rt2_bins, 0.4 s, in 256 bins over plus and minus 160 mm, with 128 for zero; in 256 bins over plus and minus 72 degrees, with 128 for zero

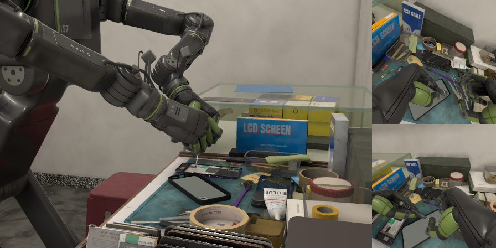R 458 -125 124, 0 65 -76, 100 1 0, 17, tips 17 24 107, 17 70 108, 6 44 74, -10 40 66, -21 39 59. L 451 -64 116, 14 -78 -61, -85 -42 34, 2, tips 17 -34 124, 16 -56 126, 6 -45 62, -10 -44 55, -20 -38 54. Base. Camera 694 -946 349, -29 93 -21, 95 30 -1

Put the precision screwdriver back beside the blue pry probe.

0 128 130 127 128 128 128 209 128 128 128 128 128 128 128 128 128 128 128 128 128 128 128 128 129 128 128 128 128 255 128 128 128 128 128 128 128 128 128 128 128 128 128 128 128 128 128 128
